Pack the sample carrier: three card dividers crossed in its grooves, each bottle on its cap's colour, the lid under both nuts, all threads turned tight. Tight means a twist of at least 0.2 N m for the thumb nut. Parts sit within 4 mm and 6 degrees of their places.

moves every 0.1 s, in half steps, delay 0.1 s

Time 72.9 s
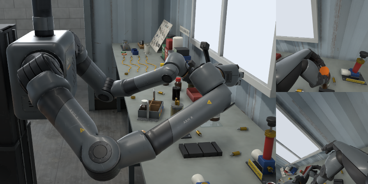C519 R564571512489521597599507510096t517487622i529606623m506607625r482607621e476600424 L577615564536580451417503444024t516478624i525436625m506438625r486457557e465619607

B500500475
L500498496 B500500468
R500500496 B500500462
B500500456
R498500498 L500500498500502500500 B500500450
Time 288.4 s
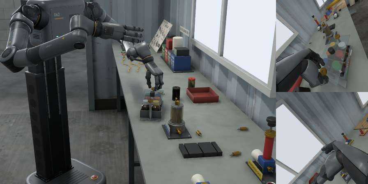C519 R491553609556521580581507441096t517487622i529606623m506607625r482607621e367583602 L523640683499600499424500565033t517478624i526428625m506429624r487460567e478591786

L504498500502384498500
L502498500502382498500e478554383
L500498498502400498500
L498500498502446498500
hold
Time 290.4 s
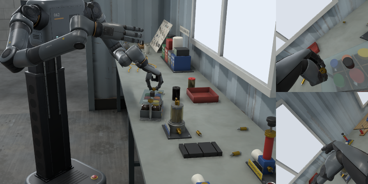C519 R491553609556521580581507441096t517487622i529606623m506607625r482607621e367583602 L524641683500600500400500496019t517472623i525437625m506435624r487460564e471606768

L498500502498614500500
L498500500498614502500r500500497
L500500500498608502500
L500500502498600500500
L500500502498594500500r500499497
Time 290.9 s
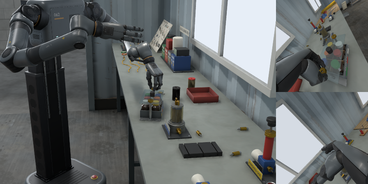C519 R491553610556521580581507441096t517487622i529606623m506607625r482607621e367583602 L523641683500600500448500585019t517472623i525438625m506436624r487460560e482584789

L502500502500588502500
L504500500500586502500
R500500498 L502500500500590502500e528504450
L502500500500596502500r500499499
L502500498500604502500
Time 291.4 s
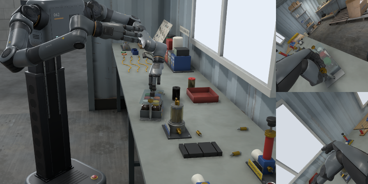C519 R491553609556521580581507441096t517487622i529606623m506607625r482607621e367583602 L523641684500600500529500596019t518472623i525438625m506436624r487459557e494570783

L502500498500612502500
L502500498500616502500
L502500496500616502500
L500500496500616500500
L500500496502616500500t499487496r500499500e508488405
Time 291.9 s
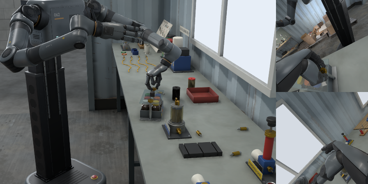C519 R491553609556521580581507441096t517487622i529606623m506607625r482607621e367583602 L523641684500600498597501524019t518472623i525438625m506436624r486458556e501574758

L500498494502586500500
L498498494502540500500
hold
hold
Lt499488497i500506498m500504498
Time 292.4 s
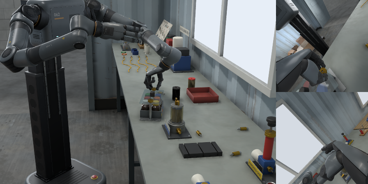C519 R491553609556521580581507441096t517487622i529606623m506607625r482607621e367582602 L523642684500600499593500464019t518472623i525438625m506436624r486457556e502573745

Lt500494499i500503499m500502499
L498496496t501500500i500499500m500500501
Lt500501500m500499500
L498494496500492500500t500502500i500498500m500498500
L498494496500452500500t499502500i500498500m500498500
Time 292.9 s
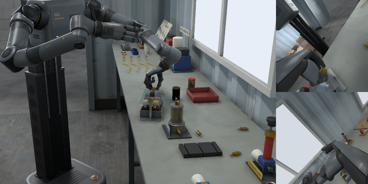C519 R491553609556521580581507441096t517487622i529606623m506607625r482607621e367582602 L523641684500600499593500464021t518474624i525436625m506435625r486457556e502573745

R500500502 L498496500500410500500t499503500i500497500m500496500
L498498502500390500500t499504500i501492500m500495500r500502504
L498498502500384500500r500501505e488498603
L500498502500384500500t500501500i500496500r500501505
L500498500498386500500r500501506
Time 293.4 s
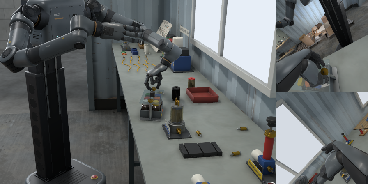C519 R491553609556521580581507441096t517487622i529606623m506607625r482607621e367583602 L523640683500600500591500541032t517478624i526429625m506430624r487458559e500574762

L498500498498392500500t500499500m500499500
L498500500498398498500r500501504
L500500500500404498500
R498500498 L498500498498412500500e468508547
L498500494498414498500
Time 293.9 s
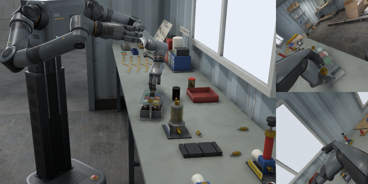C519 R491553610556521580581507441096t517487622i529606623m506607625r482607621e367583602 L523640684499600500515500599033t517478624i526428625m506428624r487459566e493569785

L498500496498410498500e450566522
L500498496498406498500
L502500498500400498500
L504500498502392496500
L504500500502384496500
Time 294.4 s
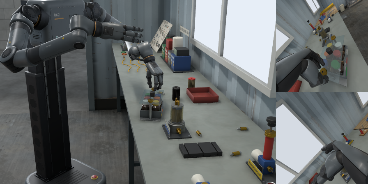C519 R491553609556521580581507441096t517487622i529606623m506607625r482607621e367583602 L523640683498600499435500576033t517478624i526428625m506428624r487459566e480587788

L502500500502384498500
L502500498502384498500e473564392
L500500498502384498500
L498498498502414498500
L498498498504462498500
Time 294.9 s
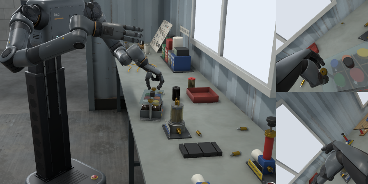C519 R491553609556521580581507441096t517487622i529606623m506607625r482607621e367582602 L524641683499600498403499478033t517478624i526428625m506428624r487459566e470607764

R502500504 L500498502
L498500504
R500498504 L498500502500500500500
hold
Lt500497500i500504500m500503500
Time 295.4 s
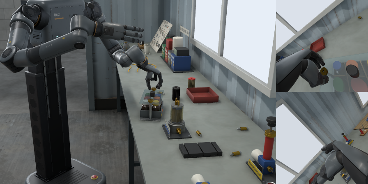C519 R491553610556521580581507441096t517487622i529606623m506607625r482607621e367583602 L524641683500600499408500462033t517478624i526428625m506428624r487459566e469609758

R498500498 Lt500495500i499506500m500504500
L500502500m500504500
Lt500496500i499506500m500504500
R500500500 L500502500t500496500i499506500m500504501
L500502500t500501500i500504500m500504501
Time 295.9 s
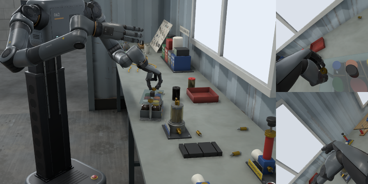C519 R491553609556521580581507441096t517487622i529606623m506607625r482607621e367583602 L524641683500600499408500462023t517473624i525434625m506433624r487459566e469609758

L500504500i500501499m500502500
Lt500495499i500505499m500502499
L498504500500510502500t500488497i499506498m500503498r500500497
L498502500500552502500t501487497i499507498m500504498e515482559
L498500500500594500500t501487497i499508498m500505498
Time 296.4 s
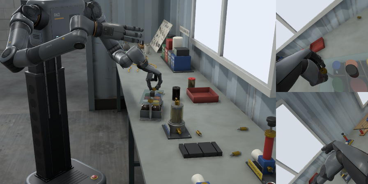C519 R491553609556521580581507441096t517487622i529606623m506607625r482607621e367583602 L524642683500600499407500464020t517473624i525436625m506435625r487459566e469609759

L498500502498612500500r500500497
L498500502498616500500e531430604
L498500500500616500500r500500497
L498500500500614502500r500500497
L500500500498606502500
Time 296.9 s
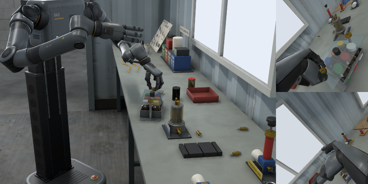C519 R491553610556521580581507441096t517487622i529606623m506607625r482607621e367583602 L523641683500600500419500559019t517471623i525437625m506435624r487459561e477593785

L500500502498598502500r500499497
L500500502498592502500
L502502502498586502500
L502500500500582500500m500505498r500499499
L502500500500588500500
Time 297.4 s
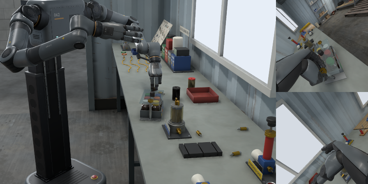C519 R491553609556521580581507441096t517487622i529606623m506607625r482607621e367583602 L523641683500600499498501600019t517472624i525438625m506436624r487458557e492570787

L502500500500596502500
L502500498500604502500
L502500498500612502500
L502500498500616502500
L500500496500616502500
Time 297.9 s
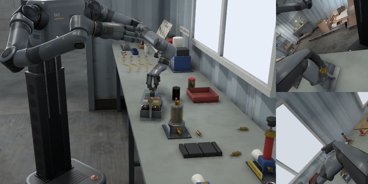C519 R491553610556521580581507441096t517487622i529606623m506607625r482607621e367583602 L523641684500600499578501563019t518472624i525438625m506436624r486458557e499573769

L500500496502616500500
L500500496502616500500t497487496m500503499
L500498496502588500500
L498498494502540500500
hold
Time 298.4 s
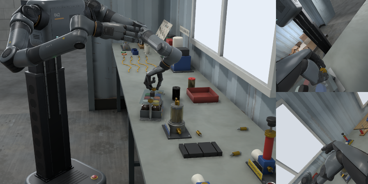C519 R491553609556521580581507441096t517487622i529606623m506607625r482607621e367583602 L523642684499600499595500468017t520471623i525439625m506436624r486458557e502573746

Lt495488497m500504499
L498498494500502500500t496489497i500505498
L496496494t498495498i500503499m500502499
Lt501500500i500499500m500500499
L496494494t500501500m500499500
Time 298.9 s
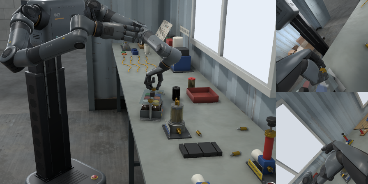C519 R491553609556521580581507441096t517487622i529606623m506607625r482607621e367583602 L523642684499600499594500465018t520471623i525438625m506436624r486458557e502573745

L498494494t500501500i500498500m500498500
L498494494500476500500t499501500i500498500m500497500e503494510
L498496496500438500500t499502500i500497500m500496500
R500500502 L500498500500416500500t498505500i501491500m500495501r500501504
L500502502500410500500t496505500i501491500r500502506
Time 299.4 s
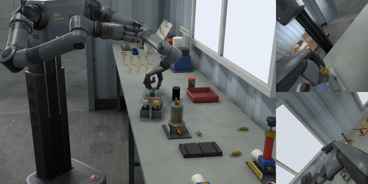C519 R491553609556521580581507441096t517487622i529606623m506607625r482607621e367583602 L523641683500600499599500485025t521475624i525435625m506433624r486458557e502573748

L500502502500428500500t496505500i501494500m500497501r500502508
L500500502500460500500t498500500i500499500
R500500498 L500500500500484500500i500502500r500500504
L500500498
hold
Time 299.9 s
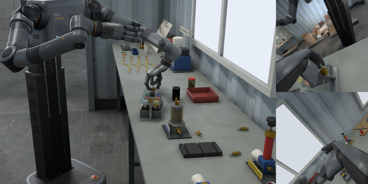C519 R491553610556521580581507441096t517487622i529606623m506607625r482607621e367583602 L523641683499600499593501537034t517479624i526427625m506429625r487460565e501574760

hold
Lt500499500i500502500m500501500
L500500500t500494500i499506500m500505500
L502502498i499506500
R498500498 Lt500495500i499507500m500505500
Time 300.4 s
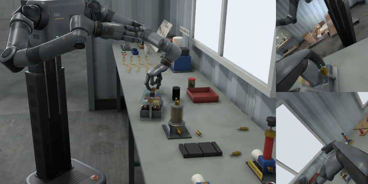C519 R491553610556521580581507441096t517487622i529606623m506607625r482607621e367583602 L523641683499600499593501537030t517477624i526430625m506430625r487460566e501574760

Lt500501500i499507500m500505500
Li500502500m500505500
Li500501499m500506500
Lm500506500
Lt500497499i500504499m500501499
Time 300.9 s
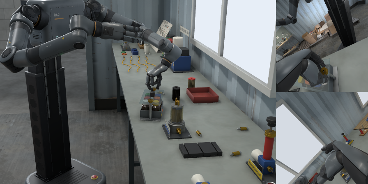C519 R491553609556521580581507441096t517487622i529606623m506607625r482607621e367583602 L523641683499600499593501537023t517476624i525436625m506438625r487460566e501574760

Lt501486497i499509498m500504497r500500499
Lt502476493i499514496m500509495r500500497
Lt502474492i499514496m500511495
R502500502 Lt502479494i499512496m500509496r500500497
L500500502500502500500t503480494r500500497
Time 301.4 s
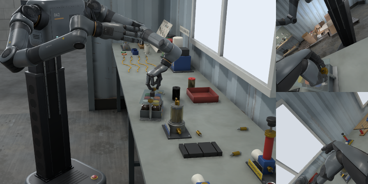C519 R491553609556521580581507441096t517487622i529606623m506607625r482607621e367583602 L523641683499600499593501537018t516473623i525437625m506439624r487460564e501574760

L500500502500520500500i499513496
L500500502500538500500t504479494m500509496r500500497
L500500502500548500500t503478493i499514495m500510496r500500497e507492461
L500500504500550500500t503475492i499516495m500510496
L500500504500550500500t502473490i499518493m500510495r500499498
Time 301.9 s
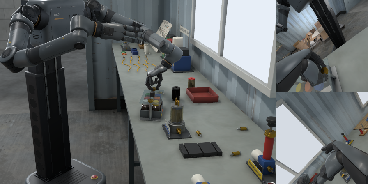C519 R491554609556521580581507441096t517487622i529606623m506607625r482607621e367583602 L523641683499600499600501509017t518473623i525437625m506442624r487460559e502574754

L500500506500550500500r500499498
L502498506500550498500t500473490
R500498502 L502498506502546498500m500508496r500499499
L502498506502530500500
hold
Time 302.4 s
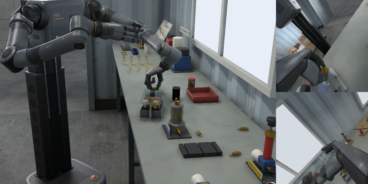C519 R491554609556521580581507441096t517487622i529606623m506607625r482607621e367583602 L523642683499600499594500467016t519472623i525436625m506443623r487458557e502573745

L500498506
hold
hold
hold
R496498500 Lt499485496i499511497m500504498
L498496502t500499500i500501500m500501500
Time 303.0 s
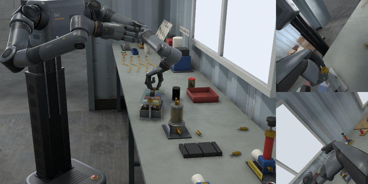C519 R491553609556521580581507441096t517487622i529606623m506607625r482607621e367583602 L523642683499600499594501465016t519472623i525436625m506443623r487458557e502573744

Lt500501500i500499500m500499500
L498496500500496498500t500501500i500498500m500498500
L500496500500462498500t500501500i500498500m500497500
L502498500500426500500t500502500i500497500m500497500e500500548
R500500502 L502502500498412500500t499507499i501493499m500489500r500501503
